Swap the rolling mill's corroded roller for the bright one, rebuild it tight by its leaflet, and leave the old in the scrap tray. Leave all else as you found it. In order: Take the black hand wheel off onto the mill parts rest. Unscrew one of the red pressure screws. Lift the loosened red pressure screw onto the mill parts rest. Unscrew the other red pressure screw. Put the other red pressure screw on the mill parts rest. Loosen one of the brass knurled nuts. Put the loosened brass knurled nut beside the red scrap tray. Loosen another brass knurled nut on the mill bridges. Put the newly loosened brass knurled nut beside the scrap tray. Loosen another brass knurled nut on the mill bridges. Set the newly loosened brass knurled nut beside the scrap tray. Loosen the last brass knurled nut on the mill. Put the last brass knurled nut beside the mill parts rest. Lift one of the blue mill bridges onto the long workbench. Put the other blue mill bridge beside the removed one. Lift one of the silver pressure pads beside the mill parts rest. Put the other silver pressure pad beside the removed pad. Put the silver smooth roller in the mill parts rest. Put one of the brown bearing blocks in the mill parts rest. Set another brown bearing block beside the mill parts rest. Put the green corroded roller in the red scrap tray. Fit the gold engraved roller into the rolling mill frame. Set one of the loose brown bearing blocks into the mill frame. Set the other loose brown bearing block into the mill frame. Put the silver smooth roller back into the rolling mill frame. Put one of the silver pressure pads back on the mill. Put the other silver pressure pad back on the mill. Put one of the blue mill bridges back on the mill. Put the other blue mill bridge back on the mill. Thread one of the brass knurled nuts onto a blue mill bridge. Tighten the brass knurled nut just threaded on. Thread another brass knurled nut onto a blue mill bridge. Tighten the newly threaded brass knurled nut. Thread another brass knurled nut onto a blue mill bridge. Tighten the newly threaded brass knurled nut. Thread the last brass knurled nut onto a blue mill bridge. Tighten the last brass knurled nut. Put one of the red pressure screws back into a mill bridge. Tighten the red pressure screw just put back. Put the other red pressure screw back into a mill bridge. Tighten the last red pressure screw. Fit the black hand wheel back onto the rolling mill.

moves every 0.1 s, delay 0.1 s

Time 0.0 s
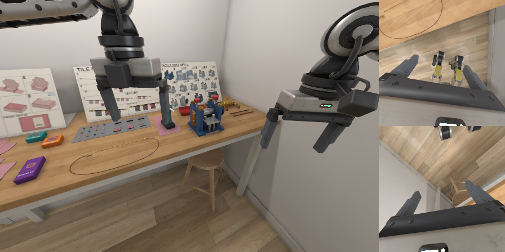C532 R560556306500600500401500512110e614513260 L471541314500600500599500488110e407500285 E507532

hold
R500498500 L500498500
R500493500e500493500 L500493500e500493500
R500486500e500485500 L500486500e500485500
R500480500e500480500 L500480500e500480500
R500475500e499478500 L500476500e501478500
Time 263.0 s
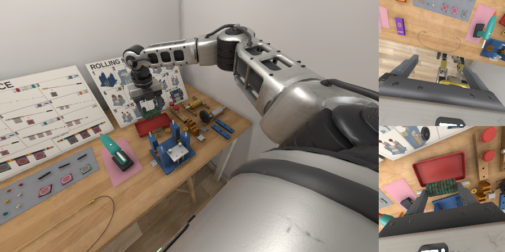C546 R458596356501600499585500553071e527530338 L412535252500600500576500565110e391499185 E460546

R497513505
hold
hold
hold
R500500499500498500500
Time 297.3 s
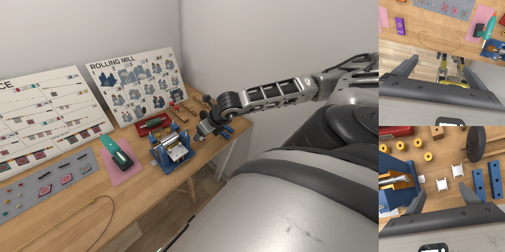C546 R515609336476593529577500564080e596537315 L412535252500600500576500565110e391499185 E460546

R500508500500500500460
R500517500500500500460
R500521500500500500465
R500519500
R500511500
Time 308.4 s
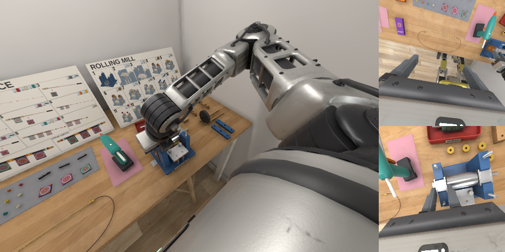C546 R473596311476593529577500564026e540528339 L412535252500600500576500565110e391499185 E460546

R500500500500500500510
hold
hold
hold
R500498500
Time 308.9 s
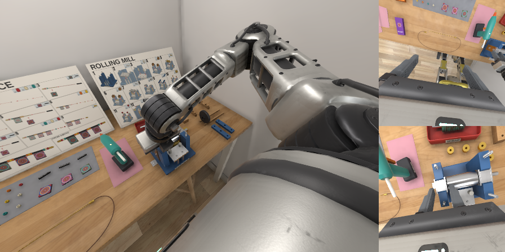C546 R473596311476593529577500564036e540528340 L412535252500600500576500565110e391499185 E460546

R500490500
R501480501
R506469503498500499500
R513463507497500497500e525480496
R526470515496500496500e541486493
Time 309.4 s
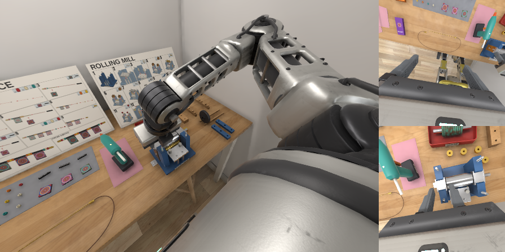C546 R474588312476593528577500564036e544524339 L412535252500600500576500565110e391499185 E460546

R538482523495500496500
R545497527494500496500
R546508527495500495500
R545515526495500495500
R545519526495500495500
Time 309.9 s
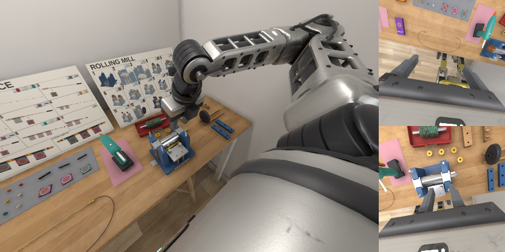C546 R494581323483597519576500565036e572525332 L412535252500600500576500565110e391499185 E460546

R544522526495500495500
R543524525495500495500
R541526524495500495500
R540528524495500495500
R540530523495500495500
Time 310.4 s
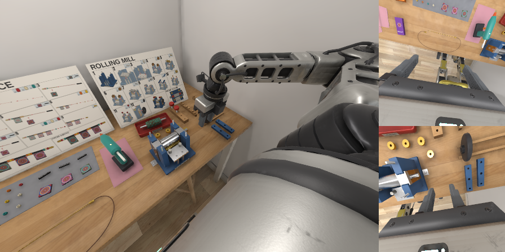C546 R517593337492599509576501565036e593534319 L412535252500600500576500565110e391499185 E460546

R538531522496500495500
R533531519496500496500
R526530515497500497500
R514518508499500498500
R504506503500500499500
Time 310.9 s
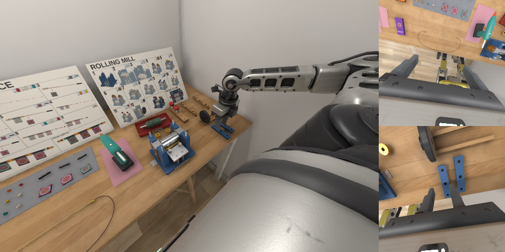C546 R536610348499600500576500564036e598536314 L412535252500600500576500565110e391499185 E460546

R500500501
hold
R500501500
R500508499
R500516499
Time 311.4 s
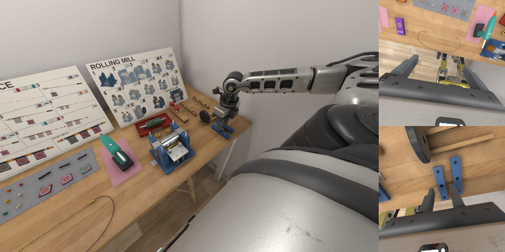C546 R537612349500600500576500565036e597536314 L412535252500600500576500565110e391499185 E460546

R500519499
R500518499
R500511500
hold
hold
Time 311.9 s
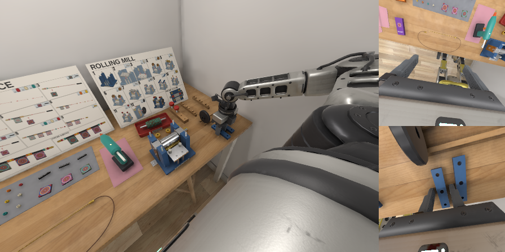C546 R537620348500600500576500564036e596537316 L412535252500600500576500565110e391499185 E460546

hold
R500500500500500500464
hold
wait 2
R500497500
R500491500
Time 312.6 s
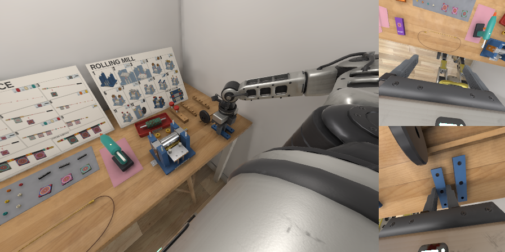C546 R537620348500600500576500564022e596537316 L412535252500600500576500565110e391499185 E460546

R494482498
R485473494
R475468490
R467467487
R463469485
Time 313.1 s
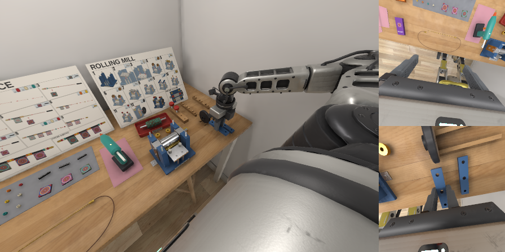C546 R531609346500600501576500564022e595536317 L412535252500600500576500565110e391499185 E460546

R462471484e477489521 Le500500500
R461472484
R460472485
R460475483
R459476483
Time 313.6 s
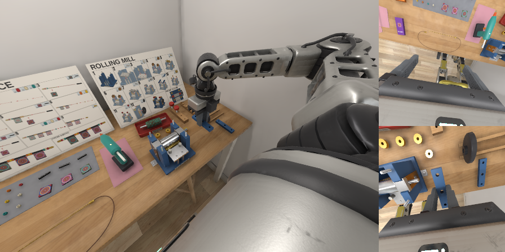C546 R511593337500600501576499564022e582530328 L412535252500600500576500565110e391499185 E460546

R460481484
R463489485
R473498489e473492509
R488503495e488495503
R498504499
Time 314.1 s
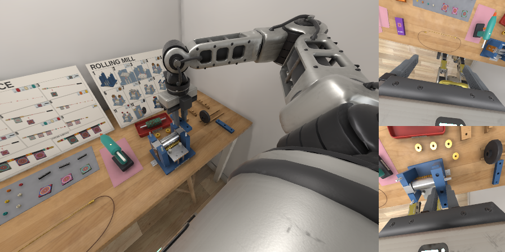C546 R491585329501600500576499565022e562524336 L412535252500600500576500565110e391499185 E460546

hold
hold
hold
R500501500
R500503500
R500505500
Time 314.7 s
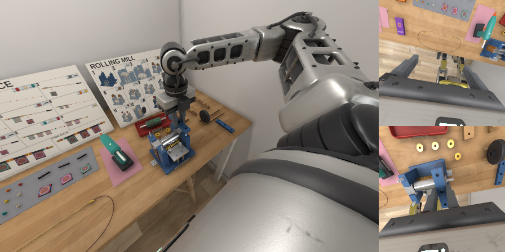C546 R490586329500600500576500564022e562523336 L412535252500600500576500565110e391498185 E460546

R500506500
hold
hold
hold
R500509500
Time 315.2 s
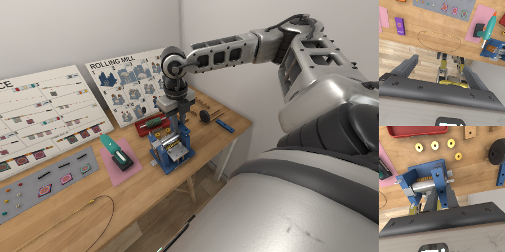C546 R490588329500600500576500565022e562524336 L412535252500600500576500565110e391498185 E460546

R500516500
R500512500
hold
R500500500
hold
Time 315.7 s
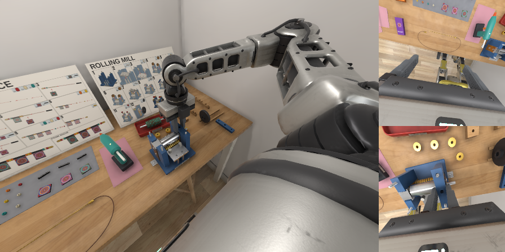C546 R490593329500600500576500565022e561526337 L412535252500600500576500565110e391498185 E460546

R500500500500500500515
hold
hold
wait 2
R500497500
R501492500
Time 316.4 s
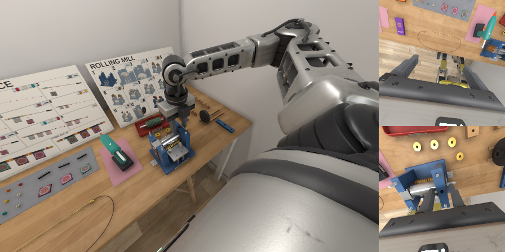C546 R490593329500600500576500565037e561526337 L412535252500600500576500565110e391498185 E460546

R504479502
R509467505
R520467511
R532476517
R539490521
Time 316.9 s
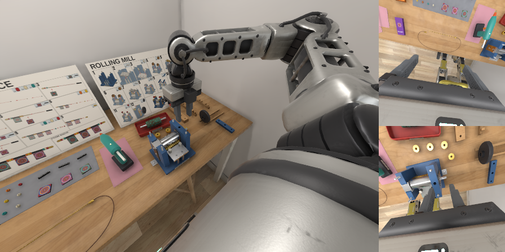C546 R499579334500600500576500565037e571524333 L412535252500600500576500565110e391499185 E460546

R542503522
R541512522500501500500
R541518522
R539522521
R538524520
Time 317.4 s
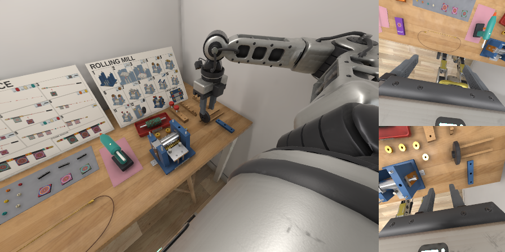C546 R519584345499600500577500564037e587531324 L412535252500600500576500565110e391499185 E460546

R536527519
R535529519
R533532518
R530534516
R524534513
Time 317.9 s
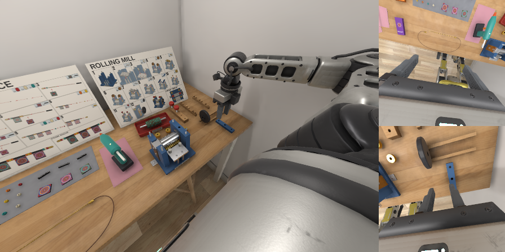C546 R538600355500600500577500564037e597536315 L412535252500600500576500565110e391499185 E460546

R517531509
R508519505
R502506501
R500500500
hold
R500501500
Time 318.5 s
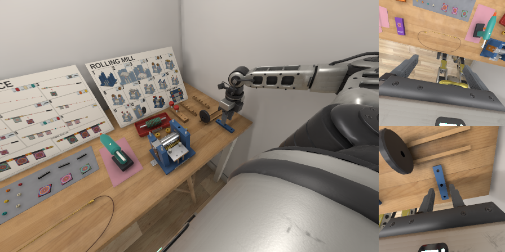C546 R544611358500600500577500564037e598536313 L412535252500600500576500565110e391498185 E460546

R499509500
R499517500
R500520500
R500518499
R500511500
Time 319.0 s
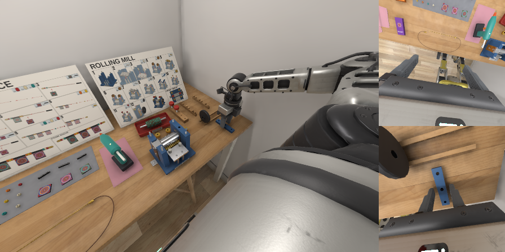C546 R544618358500600500577500564037e597536315 L412535252500600500576500565110e391498185 E460546

hold
hold
hold
R500499500500500500464
hold
R500500500
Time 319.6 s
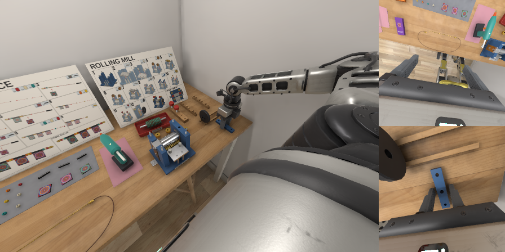C546 R544619358500600500577500564022e596537316 L412535252500600500576500565110e391498185 E460546

hold
R500497500
R500492500
R498480499
R495464497
R488454493
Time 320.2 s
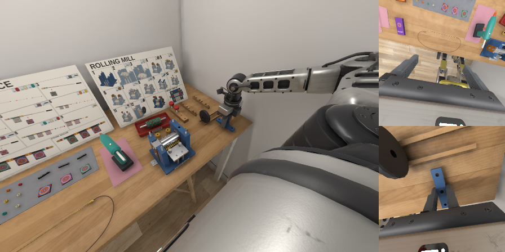C546 R544615358500600500577500564022e597536314 L412535252500600500576500565110e391498185 E460546

R480454488
R472458483
R466464479
R462470477
R458476475
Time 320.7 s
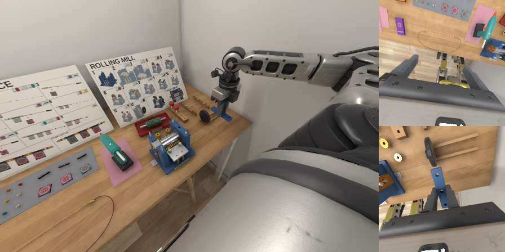C546 R532592350500600501577500564022e596535316 L412535252500600500576500565110e391498185 E460546

R456480473
R455484472e468488524
R455488472e464486524
R454491472e460485523
R454494472
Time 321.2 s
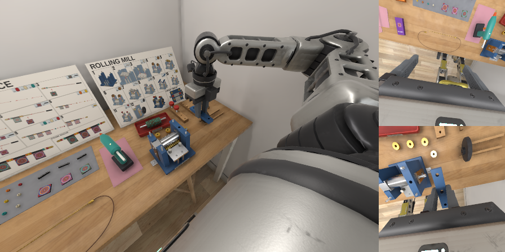C546 R508582336500600500577500564022e580530329 L412535252500600500576500565110e391498185 E460546

R453496472
R453499472
R454502472
R457506473
R462511476
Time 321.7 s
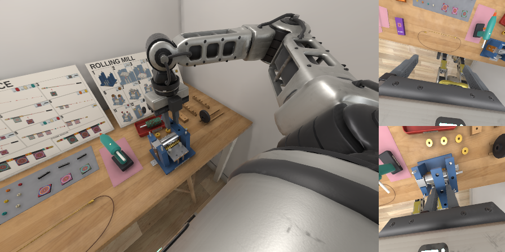C546 R483581320501600500577499564022e553524338 L412535252500600500576500565110e391498185 E460546

R473513484e468500501
R488510493
R498505499
hold
hold
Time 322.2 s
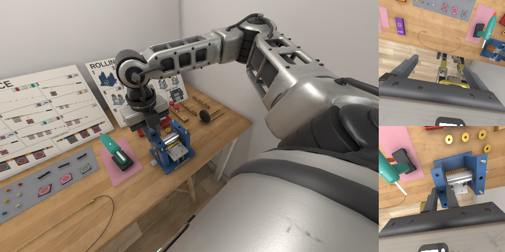C546 R471586313500600500577500564022e538524339 L412535252500600500576500565110e391498185 E460546

hold
R500500500
R500502501
R500504500
R500505500
R500504500
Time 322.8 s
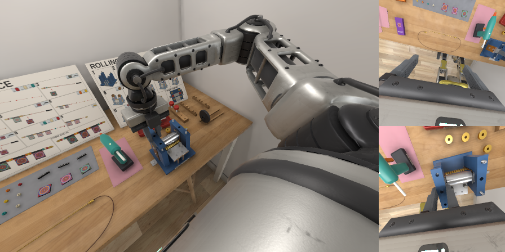C546 R471587313500600500577500564022e538525339 L412535252500600500576500565110e391498185 E460546

R500501500
hold
hold
R500508500
R500516500
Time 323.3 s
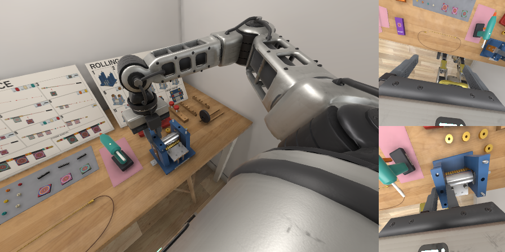C546 R471588313500600500577500564022e538526339 L412535252500600500576500565110e391498185 E460546

R500513500
hold
hold
R500500499500500500515
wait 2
R500500500
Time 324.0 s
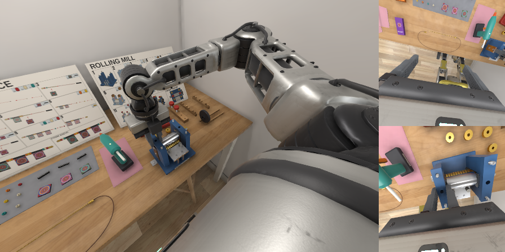C546 R471593313500600500577500564022e538528339 L412535252500600500576500565110e391498185 E460546

hold
hold
hold
R500497500
R501491501500499500500
R502475502500493500500
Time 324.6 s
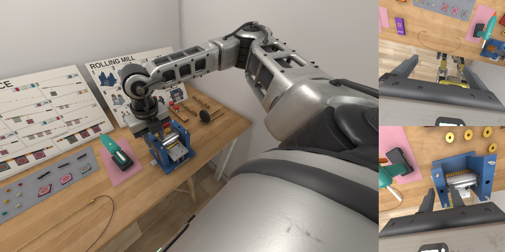C546 R471592313500600500577500564037e538528339 L412535252500600500576500565110e391498185 E460546

R503460506500487500500
R509455515500480500500
R516461526500475500500
R523480536500471499500
R527500542500468499500
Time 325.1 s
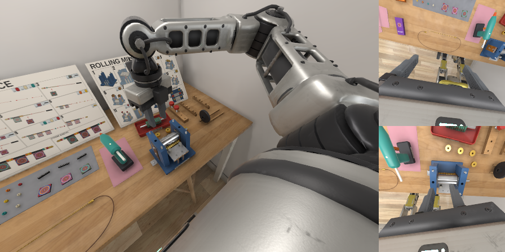C546 R476572322499600500551500586037e545521339 L412535252500600500576500565110e391498185 E460546

R527518542500467500500e532511496
R525529539500468500500
R522536535500470500500
R519542531500472500500
R516546526501474500500
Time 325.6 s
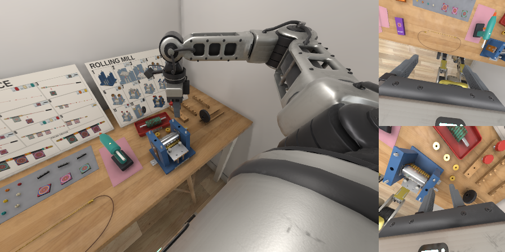C546 R490585343500600499495501600037e561528337 L412534252500600500576500565110e391498185 E460546

R514548521501476500500
R509547514501480500500
R505541508501484500500
R502524503500491500500
R501508501
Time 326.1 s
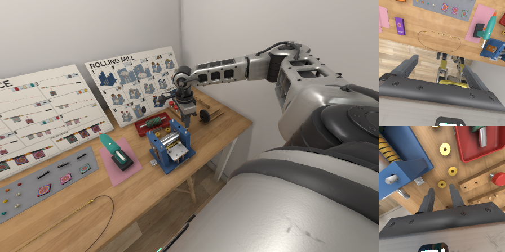C546 R495609351500600500459500591037e564537336 L412534252500600500576500565110e391498185 E460546

R500500500
hold
hold
hold
R500508500
R500517500
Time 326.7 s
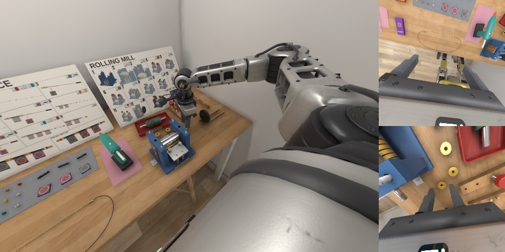C546 R495610351500600500458500591037e564537336 L412534252500600500576500565110e391498185 E460546

R500521500e496503501
R500519500
R500511500
hold
hold
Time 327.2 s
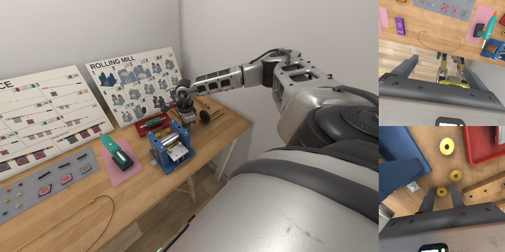C546 R495619351500600500458500591037e562540337 L412535252500600500576500565110e391499185 E460546

hold
R500500500500500500464
hold
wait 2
R500497500
R500491500
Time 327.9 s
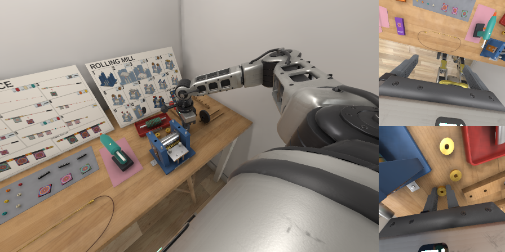C546 R495619351500600500458500591021e562540337 L412535252500600500576500565110e391499185 E460546

R499479499500492500500
R499464497500478500500
R497453492500465500500
R495450486500457500500
R492452481500453500500
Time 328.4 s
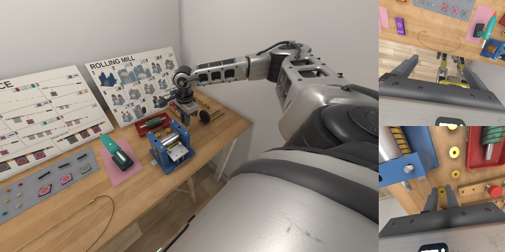C546 R495605349500600500433500574021e564535336 L412535252500600500576500565110e391498185 E460546

R490457476500450499500e496484501
R489464472500448499500e491485502
R488470469500448499500e489489503
R487476467500448500500e486491503
R487481466499448500500e484491503
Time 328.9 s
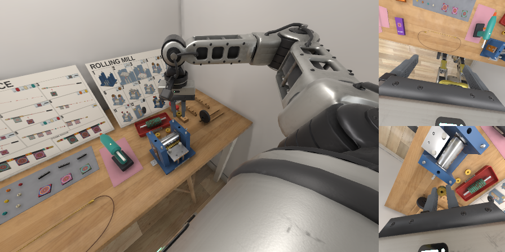C546 R489583336500600501401500489021e562528337 L412535252500600500576500565110e391499185 E460546

R486486465499449499500e482493504
R486490464500449500500e479495504
R486497464500448500500e475496503
R486504464500448500500e473499503
R487513468500451500500e474505503
